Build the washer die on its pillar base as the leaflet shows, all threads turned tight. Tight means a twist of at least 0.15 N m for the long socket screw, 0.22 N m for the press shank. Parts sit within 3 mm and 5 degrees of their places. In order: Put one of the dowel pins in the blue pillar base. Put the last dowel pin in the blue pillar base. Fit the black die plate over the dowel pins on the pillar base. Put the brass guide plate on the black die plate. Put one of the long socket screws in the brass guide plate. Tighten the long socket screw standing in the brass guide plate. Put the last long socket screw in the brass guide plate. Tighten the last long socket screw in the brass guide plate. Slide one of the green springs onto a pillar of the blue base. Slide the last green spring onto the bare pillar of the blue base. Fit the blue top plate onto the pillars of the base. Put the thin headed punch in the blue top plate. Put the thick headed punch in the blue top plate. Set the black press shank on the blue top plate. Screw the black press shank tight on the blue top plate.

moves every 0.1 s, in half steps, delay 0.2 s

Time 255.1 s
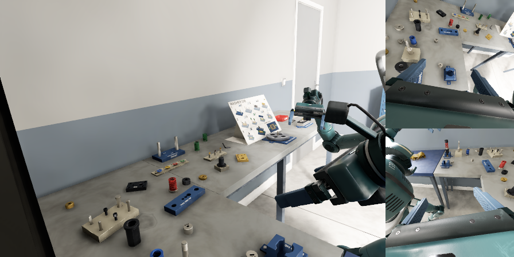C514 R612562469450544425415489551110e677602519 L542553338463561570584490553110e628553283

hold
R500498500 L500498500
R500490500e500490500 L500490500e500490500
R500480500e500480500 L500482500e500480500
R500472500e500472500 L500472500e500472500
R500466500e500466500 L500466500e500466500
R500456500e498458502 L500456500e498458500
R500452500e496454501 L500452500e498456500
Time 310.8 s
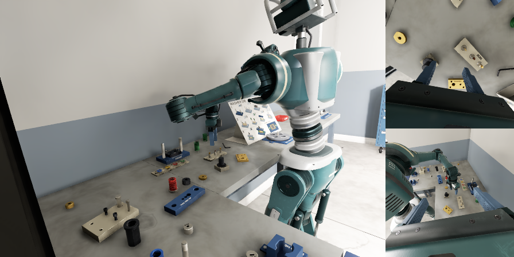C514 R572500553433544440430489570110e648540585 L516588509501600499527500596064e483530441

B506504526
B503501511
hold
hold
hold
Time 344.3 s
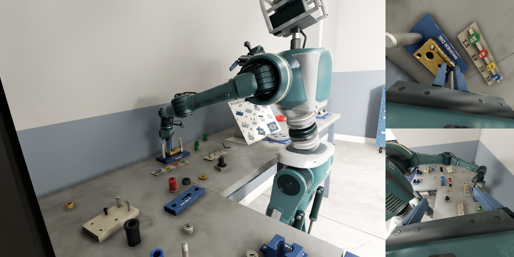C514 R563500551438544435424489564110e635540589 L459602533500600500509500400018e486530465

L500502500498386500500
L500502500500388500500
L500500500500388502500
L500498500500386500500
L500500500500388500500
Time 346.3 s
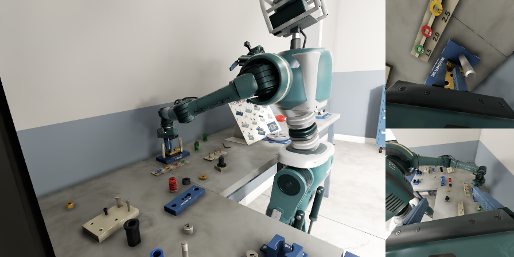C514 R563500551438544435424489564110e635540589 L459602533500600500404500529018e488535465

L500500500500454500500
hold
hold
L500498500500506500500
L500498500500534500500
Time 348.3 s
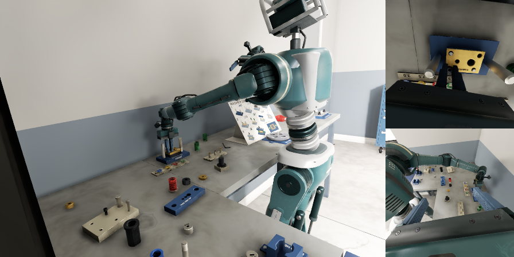C514 R563500551439544435424489564110e635540589 L459602534500600500592500539012e487532465

L501498494498614500500
L499498494498614500500
L499498494498614500500
L499498496498612500500
L497498495498614500500
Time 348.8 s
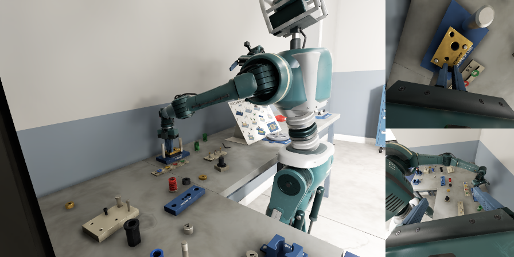C514 R563500551438544435424489564110e635540589 L459602534500600500577500436012e486531465

L497498495500614500500
L497498495500614500500
L496498497500612502500
L496498497500612502500
L496498497500610500500
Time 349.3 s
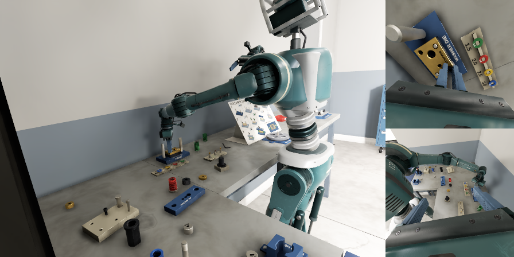C514 R563500551438544435424489564110e635540589 L459603533501600500479500402012e486530465

L496498499500598500500
L496498499500580502500
L498498500500548502500
hold
L498498500500502500500
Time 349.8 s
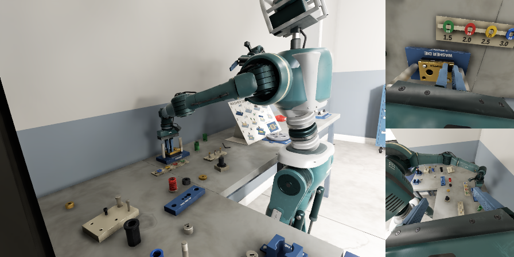C514 R563500551438544435424489564110e635540589 L459603533501600499415500447012e486529465

hold
hold
L498498502500500500510
L498498502500500500506
hold
hold
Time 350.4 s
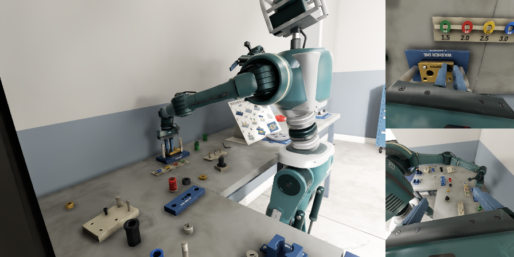C514 R563500551438544435424489564110e635540589 L459602533500600499414500449018e486529466

L502502498500494500500
L502502498500466500500
L500500500500432500500
L498500500500408500500
L500500500500394502500
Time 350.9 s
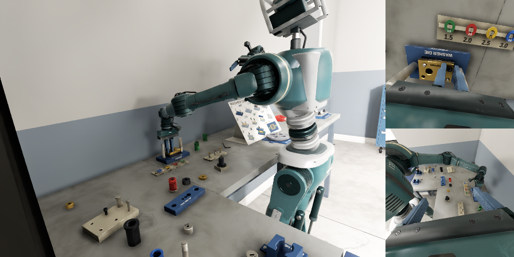C514 R563500551438544435424489564110e635540589 L459602533501600500431500427018e486529466

L500500500500388500500
L500500500500388500500
L500500500500386500500
L500500500500386500500
L500500498500388500500
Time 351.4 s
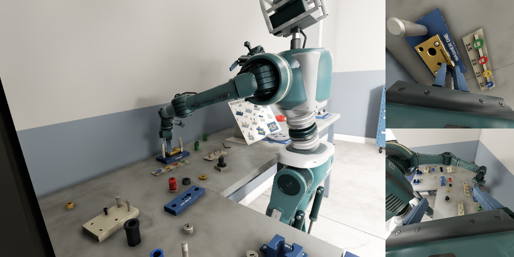C514 R563500551438544435424489564110e635540589 L459602533500600500529500404018e486530465

L500500500500386500500
L500500500500386500500
L500500500500386500500
L500500500500388500500
L500500500500386502500
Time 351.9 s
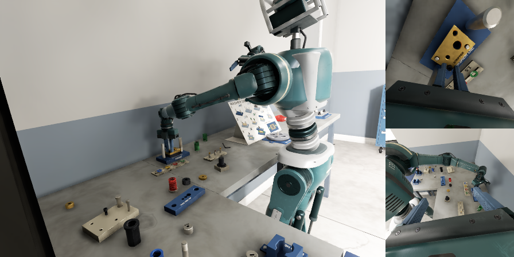C514 R563500551438544435424489564110e635540589 L459602533501600500598499481018e486531465

L500500500500386502500
L500500500500388500500
L500500500500386500500
L500500500500386500500
L500500500500386500500
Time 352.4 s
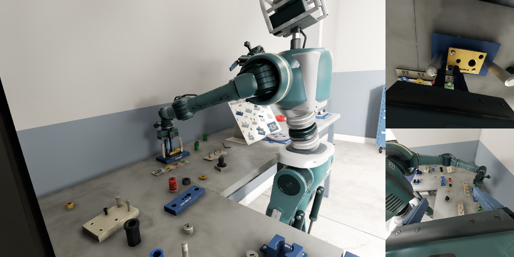C514 R563500551438544435424489564110e635540589 L459602533500600500562500578018e487532465

L500500500500386500500
L500500500500386500500
L502500500500388500500
L502502500500388500500
L500500500500386500500
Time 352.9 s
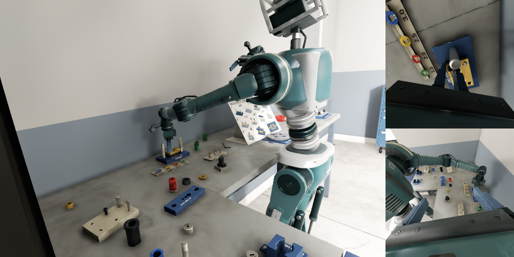C514 R563500551438544435424489564110e635540589 L459602533500600500460500591018e487534465

L500500500500386500500
L500500500500390500500
L500500500500400500500
L500500500500420500482
L500500500498452500500
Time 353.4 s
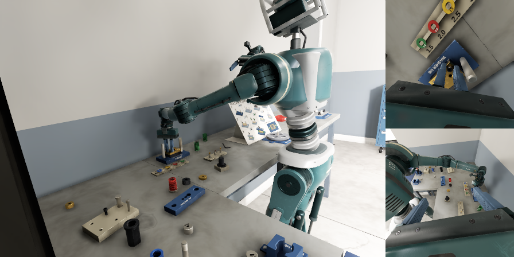C514 R563500551438544435424489564110e635540589 L459602533500600500401500512018e488536465

hold
hold
L500500500502506500500
L500500500502534500500
L500500500500566500500
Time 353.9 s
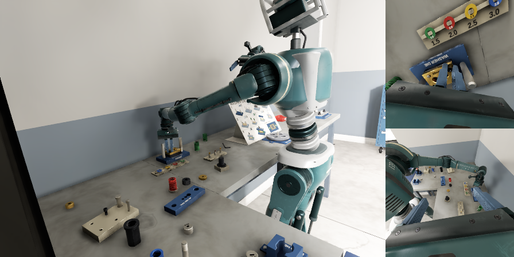C514 R563500551438544435424489564110e635540589 L459602533500600500400500492012e488536465

L500500500500592500500
L500500500500606500500
L500500500500612500500
L502500500500612500500
L502500500500614500500
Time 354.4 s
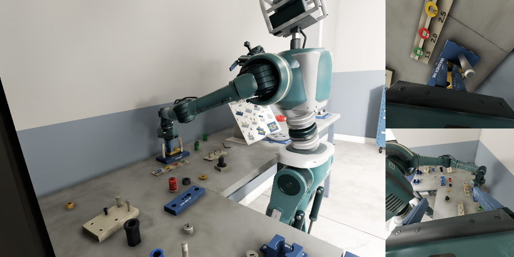C514 R563500551438544435424489564110e635540589 L459602533500600500430500571012e487534465

L502500500500614500500
L502500498500612500500
L502500498498616500500
L502500498498614500500
L503500496498614498500
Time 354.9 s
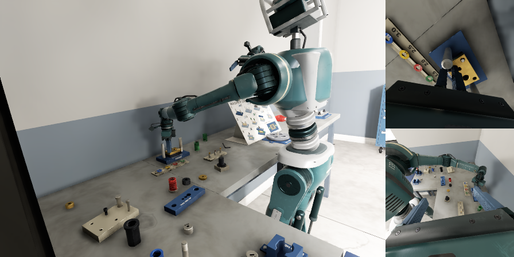C514 R563500551438544435424489564110e635540589 L458602534500600500530500595012e487533465

L503500496498614498500
L503500496500614500500
L501500496500612500500
L501500494498612500500
L501500494498612500500
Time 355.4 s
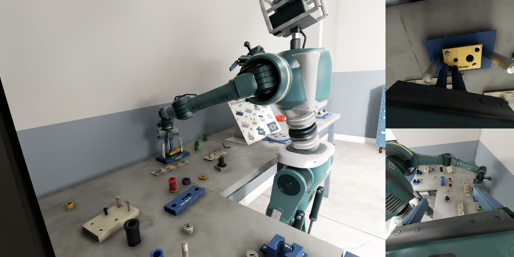C514 R563500551438544435424489564110e635540589 L459602534500600500598500517012e487531465

L499500494498612500500
L499500496498614500500
L499500496498614500500
L499500496498612500500
L497500495500612500500
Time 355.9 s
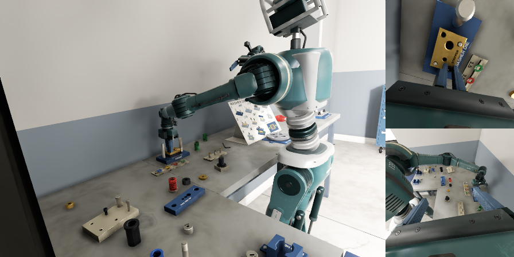C514 R563500551438544435424489564110e635540589 L459603534500600500561500421012e486530465

L497500495500612500500
L496500497500612502500
L496500497500612502500
L496500497500610500500
L496500499500600500500
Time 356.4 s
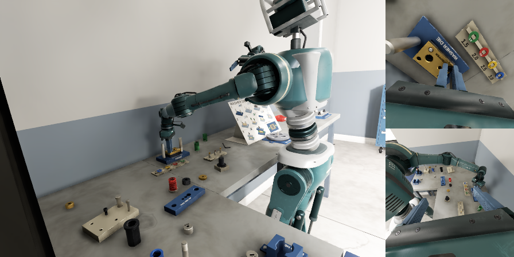C514 R563500551438544435424489564110e635540589 L459603533500600500459500409012e486529465

L498500500500580502500
L498500500500546502500
L498500500500516500500
hold
hold
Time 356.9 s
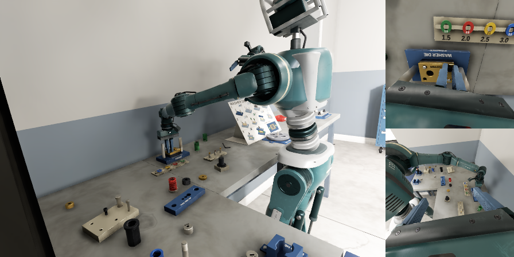C514 R563500551438544435424489564110e635540589 L459603533500600500415500448012e486529465

L498500500500500500510
L498500500500500500506
hold
hold
L500500500500494500500
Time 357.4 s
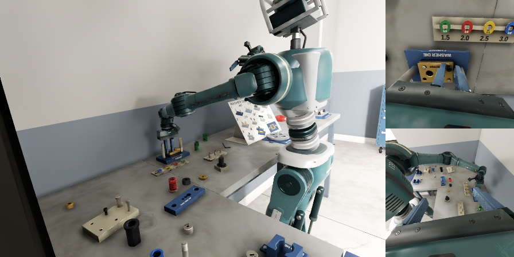C514 R563500551438544435424489564110e635540589 L459603533500600500414500448018e486529465

L500500500500466500500
L500500500500434500500
L500500500500408500500
L502500500500394500500
L502500500500388500500
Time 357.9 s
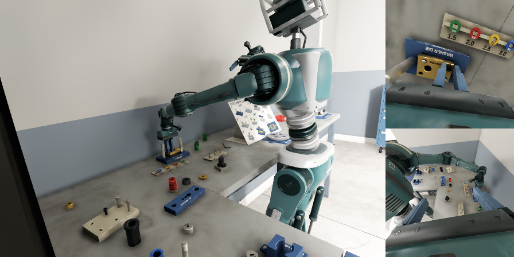C514 R563500551438544435424489564110e635540589 L459603533500600500446500416018e486529465

L500500500500386500500
L500500500500388500500
L500502500500386500500
L500502500500388500500
L500500500500388500500
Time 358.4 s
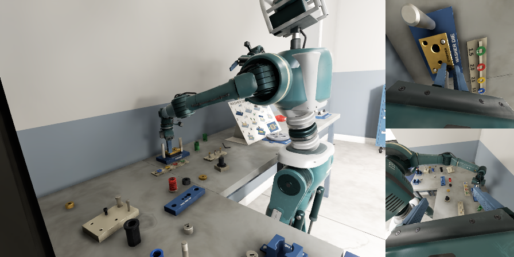C514 R563500551438544435424489564110e635540589 L459603533500600500549500413018e486530465

L500500500500386500500
L500500500500386500500
L500500500500386500500
L500500500500388500500
L500500500500386500500
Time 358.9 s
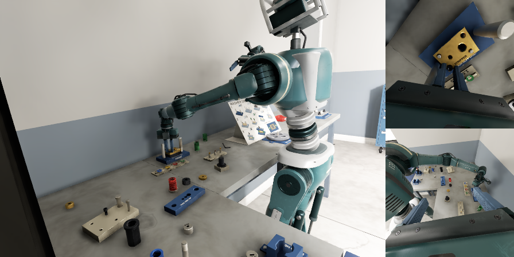C514 R563500551438544435424489564110e635540589 L459603533500600500600500503018e486531465

L500500500498386500500
L500500500498388500500
L500500500500386502500
L500500500500386502500
L500500500500386500500
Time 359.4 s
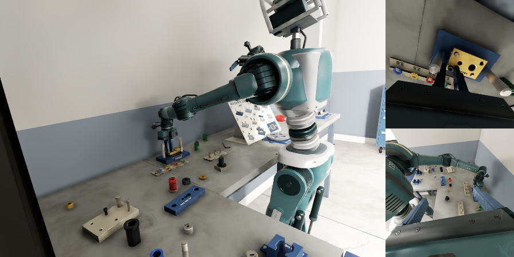C514 R563500551438544435424489564110e635540589 L459603533500600499544500590018e487533465

L500500500500386500500
L500500500500386500500
L502500500500388500500
L500500500500388500500
L500500500500388500500
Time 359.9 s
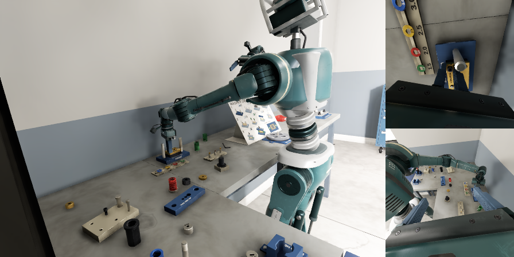C514 R563500551438544435424489564110e635540589 L459603533500600500441500581018e487534465

L500500500500388500500
L500500500500400500500
L500500500498420500482
L500500500498454500500
L500500500500484500500
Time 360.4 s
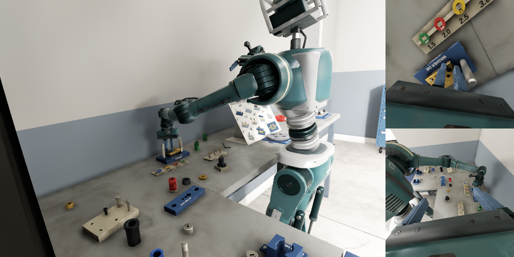C514 R563500551438544435424489564110e635540589 L459603533501600500400501498013e488536465

hold
L500500500500506500500
L500500500500532500500
L500500500500560500500
L500500500500584500500
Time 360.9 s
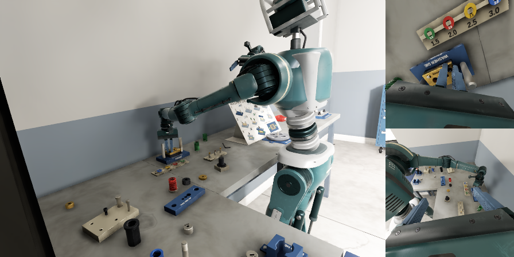C514 R563500551438544435424489564110e635540589 L459603533501600499400501501012e488536465

L500500500500598500500
L500500500500602500500
L500500500500602500500
L502500500500606500500
L502500500500606498500
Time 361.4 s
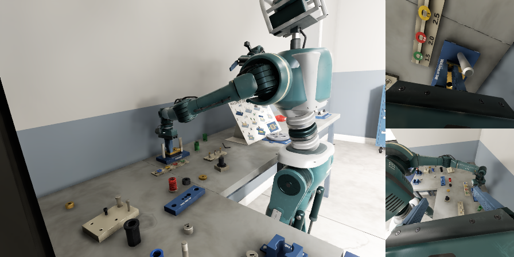C514 R563500551438544435424489564110e635540589 L459603533500600499438501579012e487534465

L502500498500604498500
L502500498500602500500
L502500498500604500500
L502500498500604498500
L503500496498604498500
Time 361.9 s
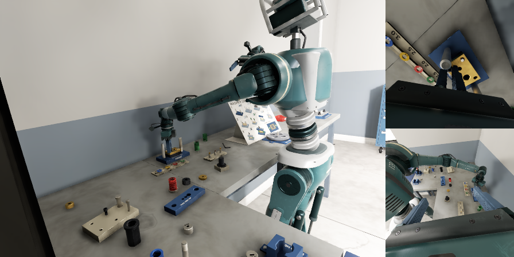C514 R563500551438544435424489564110e635540589 L458603534500600500533500595012e487533465

L503500496498604500500
L501500496500606500500
L498500498500604500500
L498500498500604500500
L500500500500602500500
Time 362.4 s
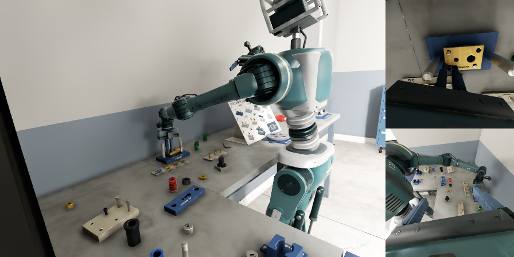C514 R563500551438544435424489564110e635540589 L459603533500600500597500524012e487532465

L500500500500590500500
L500500500500576500500
L500500500500544500500
hold
hold
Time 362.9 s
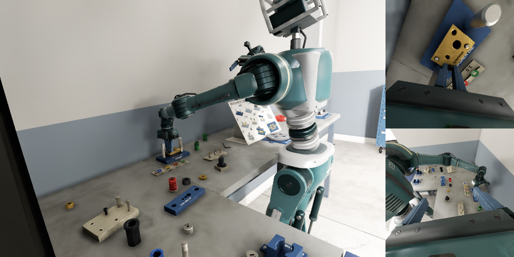C514 R563500551438544435424489564110e635540589 L459603533500600500588500453012e486531465

hold
hold
L502500502
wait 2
L504500503500546498500
L504500503500584498500
L502500500500562500500
L502500500500522500500
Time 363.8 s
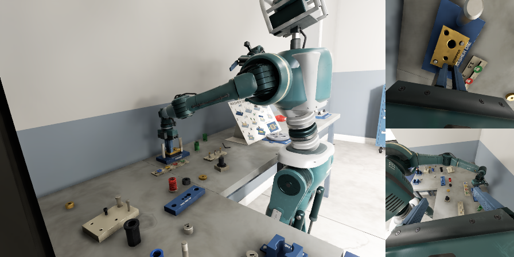C514 R563500551438544435424489564110e635540589 L459603533500600500569500428012e486530466

hold
hold
L500500500500546500500
L500500500500584500500
L500500498500560500500
